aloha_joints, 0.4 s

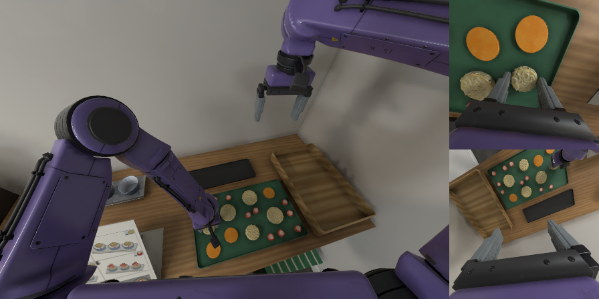R joints 152 30 51 92 -4 -111 79, 467 -160 1278, 0 0 -100, 0 100 0, 94. L joints 122 -7 34 126 -82 -29 134, 295 58 853, 0 1 -100, -22 98 1, 56. Torso joints 819. Base. Head -2 49. Camera 128 -3 1531, 65 -3 -76, -4 -100 0
[2.134, -0.117, 0.588, 2.190, -1.432, -0.505, 2.339, 0.60, 2.653, 0.532, 0.882, 1.601, -0.072, -1.943, 1.379, 1.00, 0.819, 0.000, 0.000, 0.000, -0.039, 0.860]

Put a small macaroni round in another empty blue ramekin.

[2.268, 0.063, 0.650, 2.289, -1.221, -0.620, 2.145, 0.54, 2.653, 0.528, 0.883, 1.597, -0.068, -1.946, 1.381, 1.00, 0.818, 0.000, 0.000, 0.000, -0.039, 0.860]
